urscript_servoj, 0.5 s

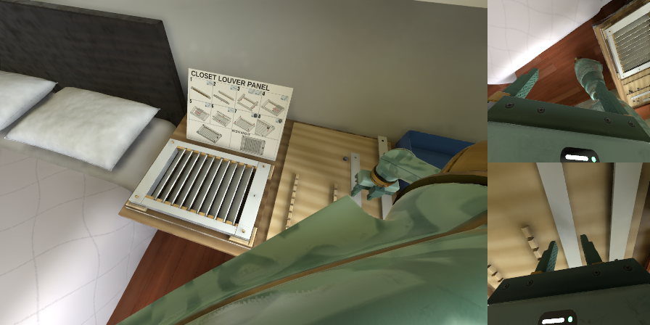R joints -35 48 14 87 75 -73 51, 169 -558 835, 0 0 -100, -69 -73 0, 45. L joints 114 -22 80 95 -63 -134 -28, 391 413 1368, 0 0 -100, 0 -100 0, 110. Torso joints 490. Base. Head -28 56. Camera 88 -34 1515, 49 -26 -83, -47 -88 0
servoj([-0.6137, 0.8454, 0.2407, 1.5217, 1.3127, -1.2711, 0.8899]) # right
rq_move(151) # right
servoj([1.9863, -0.3874, 1.3928, 1.6608, -1.1034, -2.3366, -0.4963]) # left
rq_move(0) # left
set_torso([0.490])
set_base([0.000, 0.000, 0.0000])
set_head([-0.4877, 0.9785])

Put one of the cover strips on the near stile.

servoj([-0.5313, 0.8029, 0.1753, 1.4197, 1.2656, -1.2207, 0.8281]) # right
rq_move(150) # right
set_base([0.000, 0.000, 0.0002])
